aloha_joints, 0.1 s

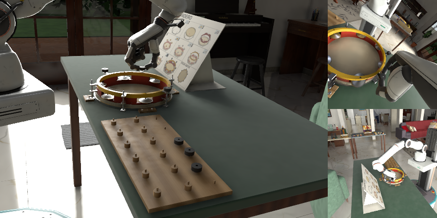R joints -7 60 53 -29 126 161, 640 106 55, -1 -1 -100, -94 34 1, 8, tips 24 46 154, 25 86 156, 9 64 89, -15 60 80, -31 59 72. Torso joints 489. Base. Camera -146 -936 426, 61 69 -38, 76 -64 6
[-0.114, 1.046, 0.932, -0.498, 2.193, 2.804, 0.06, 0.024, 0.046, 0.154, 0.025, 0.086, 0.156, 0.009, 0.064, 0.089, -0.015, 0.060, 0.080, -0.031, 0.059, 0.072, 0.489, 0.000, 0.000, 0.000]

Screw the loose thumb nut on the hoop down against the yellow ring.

[-0.116, 1.036, 0.947, -0.494, 2.175, 2.796, 0.00, 0.025, 0.052, 0.152, 0.026, 0.080, 0.154, 0.009, 0.064, 0.089, -0.015, 0.060, 0.080, -0.031, 0.059, 0.072, 0.489, 0.000, 0.000, -0.001]
